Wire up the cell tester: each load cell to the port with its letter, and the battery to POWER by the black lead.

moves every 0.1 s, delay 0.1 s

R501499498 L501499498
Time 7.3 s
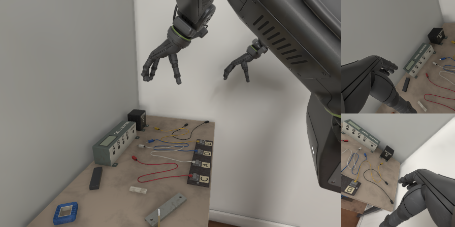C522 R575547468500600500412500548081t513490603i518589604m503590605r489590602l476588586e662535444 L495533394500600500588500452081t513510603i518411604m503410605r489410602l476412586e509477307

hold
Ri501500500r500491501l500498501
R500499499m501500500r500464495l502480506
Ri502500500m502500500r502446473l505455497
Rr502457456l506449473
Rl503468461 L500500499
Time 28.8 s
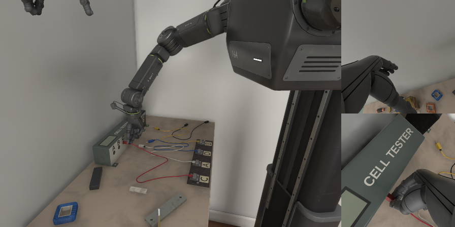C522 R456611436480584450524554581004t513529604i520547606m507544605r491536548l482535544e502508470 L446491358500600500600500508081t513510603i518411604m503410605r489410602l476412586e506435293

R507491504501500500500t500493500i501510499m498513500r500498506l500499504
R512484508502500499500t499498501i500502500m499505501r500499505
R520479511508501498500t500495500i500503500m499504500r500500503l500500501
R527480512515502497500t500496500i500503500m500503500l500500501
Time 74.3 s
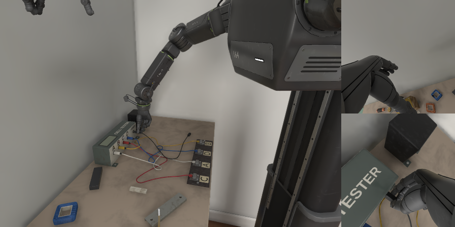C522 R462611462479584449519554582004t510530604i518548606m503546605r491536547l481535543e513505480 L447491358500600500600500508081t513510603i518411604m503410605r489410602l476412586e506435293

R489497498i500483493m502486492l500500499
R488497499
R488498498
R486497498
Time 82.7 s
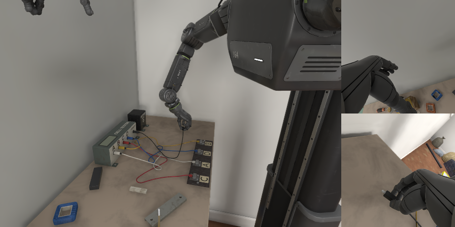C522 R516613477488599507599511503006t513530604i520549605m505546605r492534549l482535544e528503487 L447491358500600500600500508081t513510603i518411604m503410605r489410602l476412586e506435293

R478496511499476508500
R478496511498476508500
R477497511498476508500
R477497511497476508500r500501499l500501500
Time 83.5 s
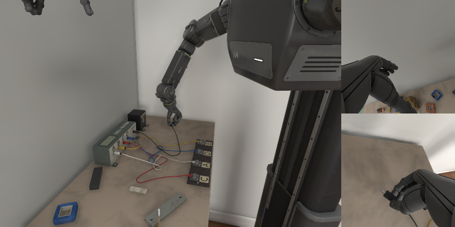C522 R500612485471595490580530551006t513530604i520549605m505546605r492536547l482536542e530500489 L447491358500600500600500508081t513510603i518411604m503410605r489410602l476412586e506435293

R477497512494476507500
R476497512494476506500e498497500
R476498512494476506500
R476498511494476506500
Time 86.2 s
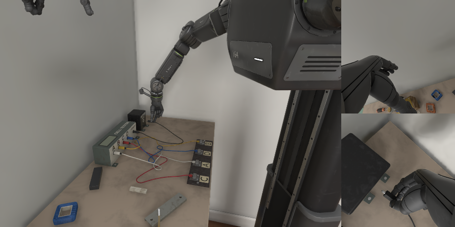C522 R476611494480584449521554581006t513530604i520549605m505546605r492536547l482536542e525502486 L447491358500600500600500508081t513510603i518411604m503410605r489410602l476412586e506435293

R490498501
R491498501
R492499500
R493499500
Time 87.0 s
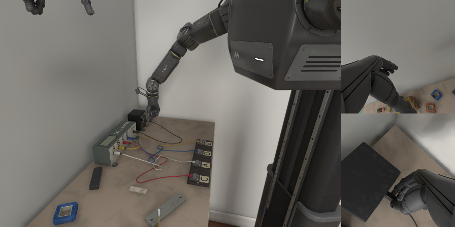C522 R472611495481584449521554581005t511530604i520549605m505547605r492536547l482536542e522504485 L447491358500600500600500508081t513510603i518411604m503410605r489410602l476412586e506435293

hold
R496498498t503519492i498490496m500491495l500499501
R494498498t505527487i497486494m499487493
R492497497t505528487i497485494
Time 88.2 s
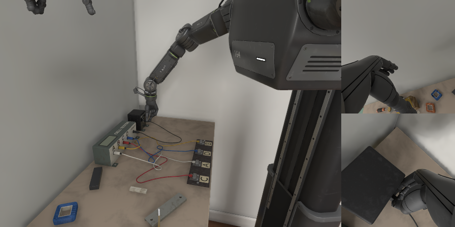C522 R469611495482584449521554581004t510532603i520550606m503547605r492536547l482535543e520505483 L448491358500600500600500508081t513510603i518411604m503410605r489410602l476412586e506435293

R479498496
R498500498500500501500 B500500500
hold
hold
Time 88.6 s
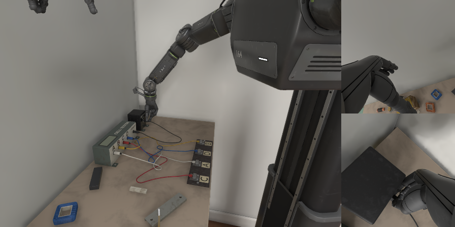C522 R469611495482584449522554582004t509532603i520550606m503547605r492536547l482535543e520505483 L449490359500600500600500508081t513510603i518411604m503410605r489410602l476412586e506435293

hold
hold
hold
R500498497500500503500
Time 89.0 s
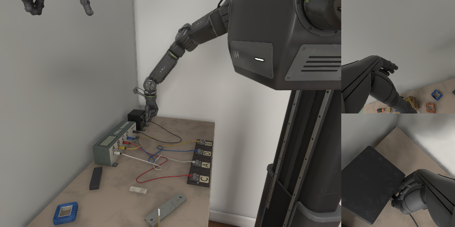C522 R470611495482584449522554582004t510532604i520549606m504547605r492536547l482535543e521505484 L447491358500600500600500508081t513510603i518411604m503410605r489410602l476412586e506435293

R504498497
hold
R504498497
hold
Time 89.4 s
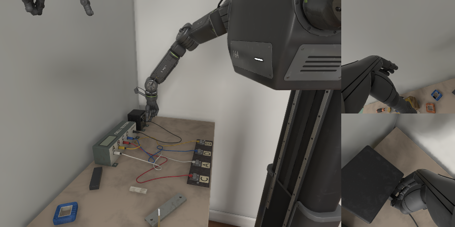C522 R470611495480584449521554582004t512532604i520549606m504546605r492536547l482535543e522504485 L446491359500600500600500508081t513510603i518411604m503410605r489410602l476412586e506435293

hold
hold
R502498498
Rt503524488i497485494m500488493r499500500
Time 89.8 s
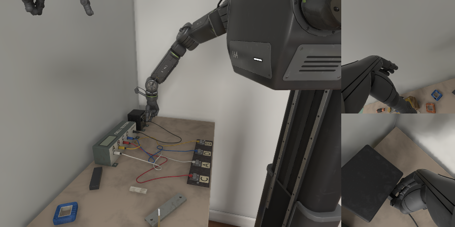C522 R470611495480584449521554582004t513532604i520549606m504546605r492536547l482535543e523503485 L447491359500600500600500508081t513510603i518411604m503410605r489410602l476412586e506435293

R501498499t501511495i498494497m500497497r500499503l501498502
R501498500t500496500i500503499m501507500r500498507l500499503
Rt500491501i500507500m501510501l500499504
R504494502t500490501i500507500m501511501l500499503
R508488505m501506500r500500502
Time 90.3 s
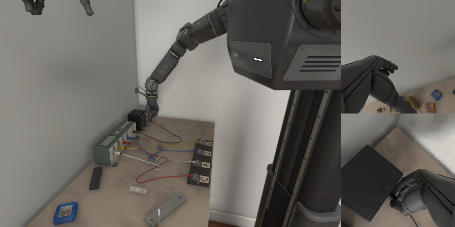C522 R470611495480584449520554582015t513526604i520554605m504554605r492534553l482534547e523503485 L447491358500600500600500508081t513510603i518411604m503410605r489410602l476412586e506435293

R517479506r500500502l500500501
R528470503l500500501
R538464497t500496500i500504500m500504500l500500501
R546462489t500490500i500509500m500510500l500500501
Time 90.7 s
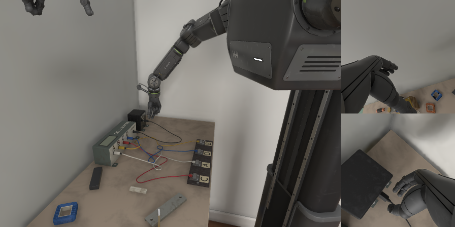C522 R476604497480584450521554582025t513521604i520558605m505558605r492534555l482533548e532497490 L446491359500600500600500508081t513510603i518411604m503410605r489410602l476412586e506435293

R548464483t500488500i500512500m500512500l500500501
R546467480
R540472482
R531478485
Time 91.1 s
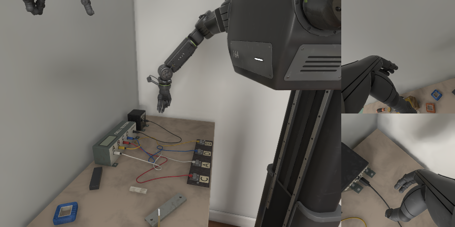C522 R491593492480584450521554582048t512509604i520570605m505570605r492534556l482533549e549488493 L447491358500600500600500508081t513510603i518411604m503410605r489410602l476412586e506435293

R522486490
R512492494
hold
hold
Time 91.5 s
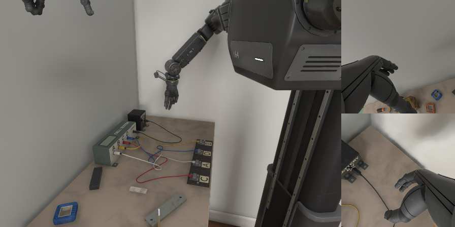C522 R497588489480584450521554582049t513509604i520570605m505570605r492534556l482533550e555485493 L447491358500600500600500508081t513510603i518411604m503410605r489410602l476412586e506435293

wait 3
R501499499
R500499499
hold
hold
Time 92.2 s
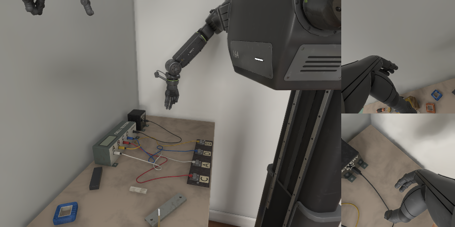C522 R497588489480584449521554581049t513508604i520570605m505570605r492534556l482533550e555485493 L447491358500600500600500508081t513510603i518411604m503410605r489410602l476412586e506435293

hold
hold
hold
hold
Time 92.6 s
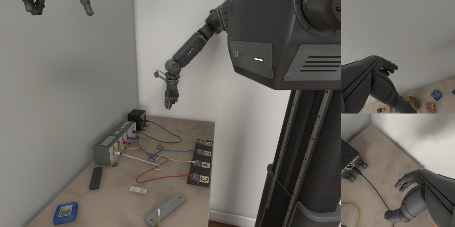C522 R497588489480584449521554581049t513508604i520570605m505570605r492534556l482533550e555485493 L447491358500600500600500508081t513510603i518411604m503410605r489410602l476412586e506435293

hold
hold
hold
hold
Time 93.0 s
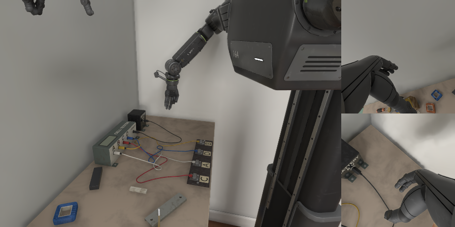C522 R497588489480584449521554581049t513508604i520570605m505570605r492534556l482533550e555485493 L447491358500600500600500508081t513510603i518411604m503410605r489410602l476412586e506435293

done
